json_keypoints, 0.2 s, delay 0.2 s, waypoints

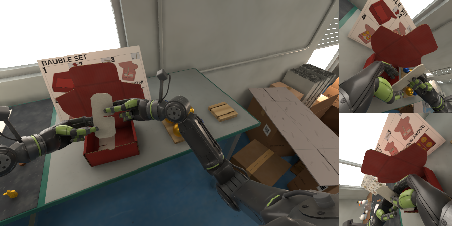R 527 -7 203, 8 100 2, 89 -6 -46, 0, tips 15 41 124, 24 54 125, 6 54 125, -10 41 58, -21 40 53. L 511 48 168, -9 -99 -14, -92 3 38, 42, tips 16 -19 125, 24 -77 126, 7 -75 126, -10 -41 59, -22 -40 54. Base. Camera 99 -32 534, 68 -30 -67, -40 -92 0
{"right": {"points": [517.0, -126.2, 200.3, 517.9, -6.0, 207.1, 535.7, -7.2, 198.0], "thumb": [15.2, 40.9, 124.2], "index": [23.9, 54.0, 125.1], "middle": [6.1, 54.1, 125.0], "ring": [-9.5, 41.2, 57.8], "little": [-21.1, 39.8, 52.5]}, "left": {"points": [521.5, 165.9, 184.8, 481.9, 48.6, 179.7, 539.2, 46.6, 156.1], "thumb": [15.5, -18.9, 124.6], "index": [24.1, -77.1, 125.6], "middle": [6.5, -74.7, 125.5], "ring": [-10.1, -41.1, 59.3], "little": [-21.7, -39.5, 53.5]}, "base": [0.0, 0.0, 0.000]}

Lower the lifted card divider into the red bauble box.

{"right": {"points": [514.6, -153.7, 200.3, 515.5, -33.5, 207.3, 533.2, -34.7, 198.1], "thumb": [16.3, 54.8, 119.2], "index": [22.3, 47.1, 122.3], "middle": [6.2, 48.9, 122.5], "ring": [-10.5, 42.1, 56.1], "little": [-20.7, 39.8, 52.4]}, "left": {"points": [526.7, 182.0, 188.5, 464.8, 67.3, 187.5, 559.5, 61.5, 151.2], "thumb": [15.5, 2.2, 124.4], "index": [24.1, -95.1, 125.6], "middle": [6.5, -95.7, 125.6], "ring": [-10.1, -40.6, 64.0], "little": [-21.7, -40.6, 57.5]}, "base": [-0.5, 0.5, 0.000]}
